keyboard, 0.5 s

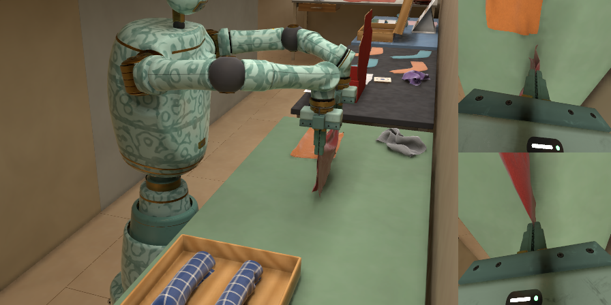R 254 548 1365, 0 100 -1, 94 -1 -34, 2. L 348 548 1609, 0 100 0, 93 0 -36, 2. Base. Camera 1512, 0 38 93, 100 0 0

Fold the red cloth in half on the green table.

R> a2 s6 x1 L> d1 w2 x1
